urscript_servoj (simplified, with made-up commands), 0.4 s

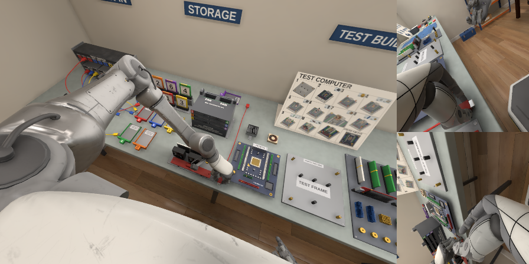R joints -53 13 3 121 105 -44 56, 230 -224 89, 62 71 32, 49 -4 -87, 9, tips 16 33 135, 16 68 135, 7 47 80, -11 44 71. L joints 67 36 -121 94 -49 5 111, 387 29 12, -11 0 -99, 3 100 0, 5, tips 16 -35 134, 17 -65 135, 7 -47 70, -11 -46 61. Torso joints 911. Base. Head 22 55. Camera 120 27 755, 53 22 -82, 38 -93 0
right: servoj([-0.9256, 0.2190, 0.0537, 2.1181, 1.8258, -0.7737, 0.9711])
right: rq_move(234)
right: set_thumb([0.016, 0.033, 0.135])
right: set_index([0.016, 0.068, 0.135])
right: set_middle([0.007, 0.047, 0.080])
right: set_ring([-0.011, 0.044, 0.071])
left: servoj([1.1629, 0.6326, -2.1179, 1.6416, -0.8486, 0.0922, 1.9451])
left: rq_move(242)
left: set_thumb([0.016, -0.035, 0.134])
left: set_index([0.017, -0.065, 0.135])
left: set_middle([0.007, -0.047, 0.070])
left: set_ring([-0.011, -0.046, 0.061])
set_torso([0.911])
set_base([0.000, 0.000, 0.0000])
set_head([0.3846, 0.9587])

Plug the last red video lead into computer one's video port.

right: set_thumb([0.015, 0.032, 0.134])
left: servoj([1.1757, 0.6249, -2.1481, 1.6676, -0.8520, 0.0560, 1.9607])
left: rq_move(255)
left: set_thumb([0.017, -0.051, 0.129])
left: set_index([0.019, -0.051, 0.130])
left: set_middle([0.007, -0.048, 0.069])
